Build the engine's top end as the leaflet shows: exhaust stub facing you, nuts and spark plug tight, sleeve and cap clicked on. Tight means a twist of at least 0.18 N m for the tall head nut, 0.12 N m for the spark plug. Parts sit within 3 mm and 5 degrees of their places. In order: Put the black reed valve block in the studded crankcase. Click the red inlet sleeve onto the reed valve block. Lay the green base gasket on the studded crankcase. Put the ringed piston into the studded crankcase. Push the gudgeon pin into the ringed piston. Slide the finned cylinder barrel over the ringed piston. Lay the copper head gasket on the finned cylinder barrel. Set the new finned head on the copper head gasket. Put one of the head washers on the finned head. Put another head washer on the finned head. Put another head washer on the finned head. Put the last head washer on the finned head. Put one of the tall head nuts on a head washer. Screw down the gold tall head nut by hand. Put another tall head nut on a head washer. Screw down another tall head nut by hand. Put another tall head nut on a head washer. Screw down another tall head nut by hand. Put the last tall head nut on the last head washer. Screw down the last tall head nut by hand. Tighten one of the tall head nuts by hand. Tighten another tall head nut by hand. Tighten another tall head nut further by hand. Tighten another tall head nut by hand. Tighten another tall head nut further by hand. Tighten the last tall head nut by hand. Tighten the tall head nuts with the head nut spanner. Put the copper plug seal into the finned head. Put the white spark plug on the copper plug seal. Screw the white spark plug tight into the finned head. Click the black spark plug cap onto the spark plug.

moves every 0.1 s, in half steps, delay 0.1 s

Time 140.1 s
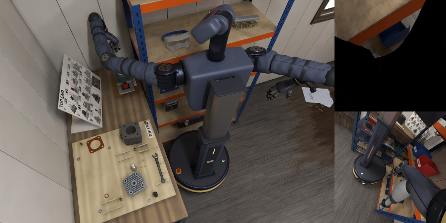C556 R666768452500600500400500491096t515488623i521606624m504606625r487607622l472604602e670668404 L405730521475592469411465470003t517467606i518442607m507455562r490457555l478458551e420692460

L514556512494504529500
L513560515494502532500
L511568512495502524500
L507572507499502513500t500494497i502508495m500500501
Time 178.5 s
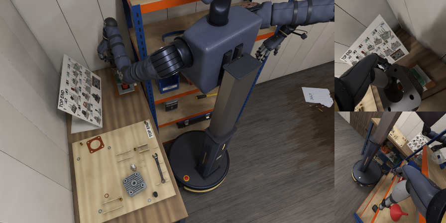C556 R645723494500600500412500452096t515488623i521606624m504606625r487607622l472604602e668623451 L406723503522598500594479526015t515467624i521437625m506438624r488440622l472439610e448695438

hold
hold
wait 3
L502506498499500496500
L502522498497500497500t507447462m499520490r501511495
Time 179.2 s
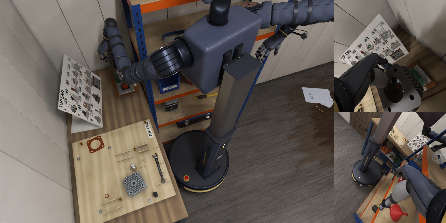C556 R645723494500600500412500452096t515488623i521606624m504606625r487607622l472604602e668623451 L406724503521598500594479526015t515467624i521437625m506438624r488440622l472439610e448696438

L502532498
L502532500
L502532498
L502532498
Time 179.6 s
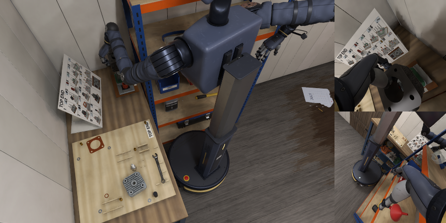C556 R645723494500600500412500452096t515488623i521606624m504606625r487607622l472604602e668623451 L406732503522598498594480527015t516468624i522438625m509437625r487440621l472439610e450697438

L502534498e502506491
L502532500e503504493
L502524498501500496500i497530485m496521489r501509496e503504495
L502516498e503502497
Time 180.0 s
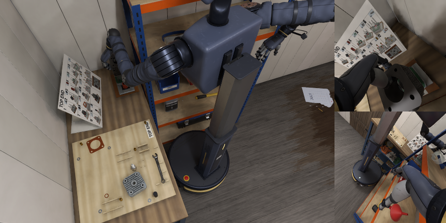C556 R645723494500600500412500452096t515488623i521606624m504606625r487607622l472604602e668623451 L406741503522598498594480527015t516468624i522438625m509437625r487440621l472439610e451699437

Le502502498
L502494500
Li496529485m495522488
hold
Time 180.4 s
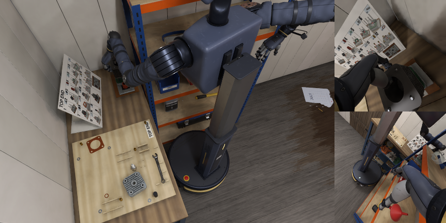C556 R645723494500600500412500452096t515488623i521606624m504606625r487607622l472604602e668623451 L406744503522597498594479527015t517468624i523438625m510437625r488440621l472439610e452700437

hold
Lt506447462i497530485m501519491
hold
L502488498
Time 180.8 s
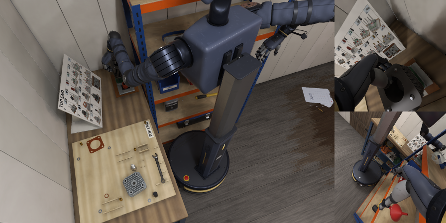C556 R645723494500600500412500452096t515488623i521606624m504606625r487607622l472604602e668623451 L406745503522597498594479526015t516467624i522437625m504438624r487440621l472439610e452700437

Lm498520490
hold
hold
L502500498m505516492
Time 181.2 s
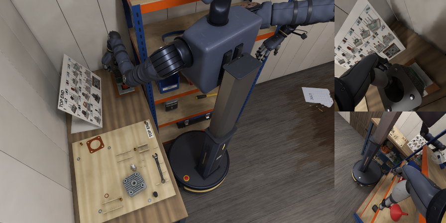C556 R645723494500600500412500452096t515488623i521606624m504606625r487607622l472604602e668623451 L406744503522597498594479526014t516468624i522437625m499439624r487441621l472439610e452700437

L502512498
L502518498502498498500
L502520500
L502520500i497531484m504517491
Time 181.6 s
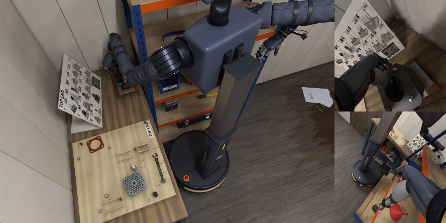C556 R645723494500600500412500452096t515488623i521606624m504606625r487607622l472604602e668623451 L406748503522597498594479526015t517467624i522437625m501439624r487440621l472439610e452700437

L502518500
L502512500
L502506498m500519490
L502498500
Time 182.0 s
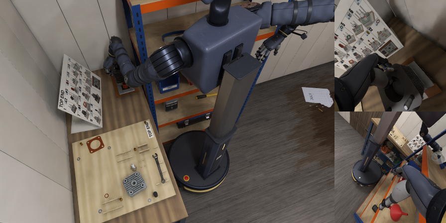C556 R645723494500600500412500452096t515488623i521606624m504606625r487607622l472604602e668623451 L406754503522597498594479526015t516467624i522437625m506438624r488440621l472439610e454701437

hold
L502490500
hold
Lm497521489
hold
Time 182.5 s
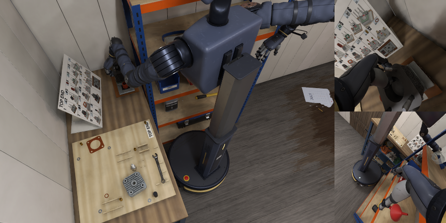C556 R645723494500600500412500452096t515488623i521606624m504606625r487607622l472604602e668623451 L406755503522598498594479527015t516468624i522437625m508438624r488440621l472439610e454701437

hold
hold
L502496498500500500500t501468486i498516494m496513495r501504498
Lt501500500i500501500m501500500r500501500
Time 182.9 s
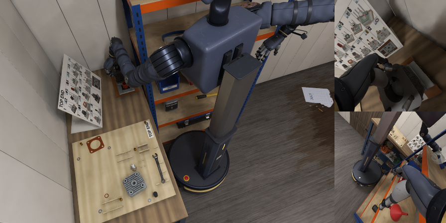C556 R645723494500600500412500452096t515488623i521606624m504606625r487607622l472604602e668623451 L406755503522598498594480527015t516468624i522438625m510437624r488440621l472439610e454701437

L502496498502500498500t500501500i500499500m501499500r500499500l500498500
Lt500502500i500498500m502497500r500498500l500497500
Lt500503499i500497499m501497499r500496500l500495500
Lt500510499i500492500m500492500r500491500l500490500
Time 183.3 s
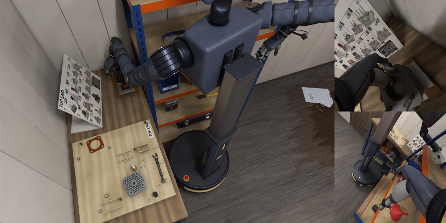C556 R645723494500600500412500452096t515488623i521606624m504606625r487607622l472604602e668623451 L406755503521598499594480526020t517471625i523435625m510435625r488438621l472438610e454701437

Lt499513500i499489501m499488501r500487500l499486500
Lt499509500i499493501m497492501l500489500
Lt499503500i498497500m496497500
hold
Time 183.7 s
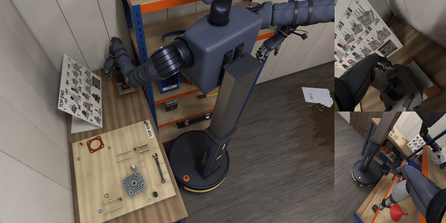C556 R645723494500600500412500452096t515488623i521606624m504606625r487607622l472604602e668623451 L406755503522598499594479526043t516482624i522425626m508424625r488425621l472423610e454701437

Lm497501500
hold
L502482500
L502448500m499500500
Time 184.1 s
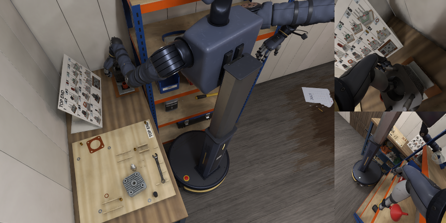C556 R645723494500600500412500452096t515488623i521606624m504606625r487607622l472604602e668623451 L406755503522598498594479527042t515482624i521425625m505425625r488424621l472422610e454701437

L500418500
L500400500e476480501
L497406486500506500500
L491428461500518500500
